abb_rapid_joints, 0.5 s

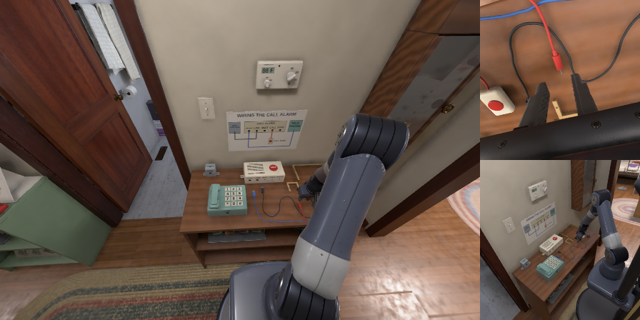R joints 30 45 100 15 26 -46, 456 -198 82, 20 1 -98, -5 100 0, 32. Torso joints 534. Base. Head -3 44. Camera 23 148 788, 72 -4 -69, -5 -100 0
MoveAbsJ [29.8,44.6,100.2,14.8,26.1,-45.8], vmax, fine, tool0;
g_MoveTo 32.2;
Set_torso [533.8];
Set_base [0.0,0.0,0.0];
Set_head [-2.9,43.9];

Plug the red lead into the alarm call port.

MoveAbsJ [29.8,52.5,99.3,20.8,19.1,-52.1], vmax, fine, tool0;
g_MoveTo 19.2;
Set_base [0.1,0.0,0.0];
